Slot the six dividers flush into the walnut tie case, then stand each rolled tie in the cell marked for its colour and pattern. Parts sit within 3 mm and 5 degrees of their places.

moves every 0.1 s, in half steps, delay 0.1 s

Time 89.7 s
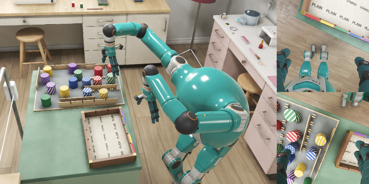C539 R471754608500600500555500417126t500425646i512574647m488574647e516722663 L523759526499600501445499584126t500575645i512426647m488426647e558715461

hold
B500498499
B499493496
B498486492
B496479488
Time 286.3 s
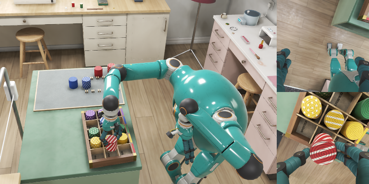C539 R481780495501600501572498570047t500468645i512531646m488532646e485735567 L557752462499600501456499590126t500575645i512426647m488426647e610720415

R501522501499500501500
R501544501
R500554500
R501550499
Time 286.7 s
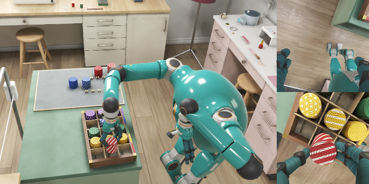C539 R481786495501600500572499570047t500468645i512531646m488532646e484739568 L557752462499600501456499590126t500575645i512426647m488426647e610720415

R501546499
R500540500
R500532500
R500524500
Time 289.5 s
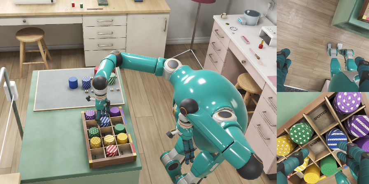C539 R465786542504600499522500597056t500463645i512536647m488536647e480738615 L557752462499600501456499590126t500575645i512426647m488426647e610720415

R462502603500464497500
R462502603500462497500
R462502603503462497500
R462500603503464497500
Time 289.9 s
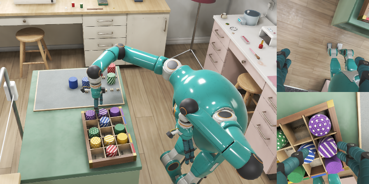C539 R457786564507600501495500600056t500463645i512536647m488536647e486737631 L557752462499600501456499590126t500575645i512426647m488426647e610720415

R463502605503462497500
R463502605500462497500
R462502603500462497500e531486545
R462500603501462499500e525486536
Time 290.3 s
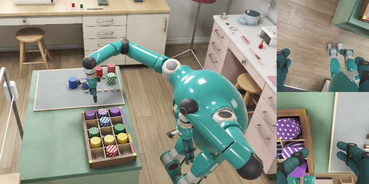C539 R449786587508600504468499595056t500463645i512536647m488536647e493735642 L557752462499600501456499590126t500575645i512426647m488426647e610720415

R462502603504464499500e524486529
R462502603503464497500
R462502603503462497500
R463500605503462500500
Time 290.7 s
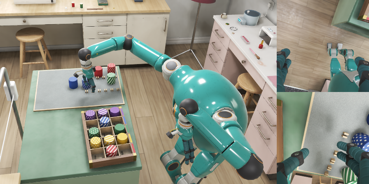C539 R441786610509599507443499582056t500463645i512536647m488536647e497733648 L557752462499600501456499590126t500575645i512426647m488426647e610720415

R465502600503462500500
R468500592501466499500
R471500578504472499500
R481502553503480500500
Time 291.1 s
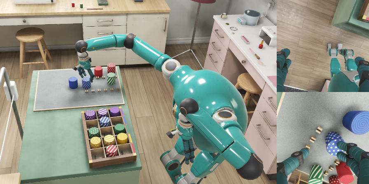C539 R434786631508599510424499565056t500463645i512536647m488536647e499733650 L557752462499600501456499590126t500575645i512426647m488426647e610720415

R492502524
hold
hold
R499522499t500496500i500504500m500504500
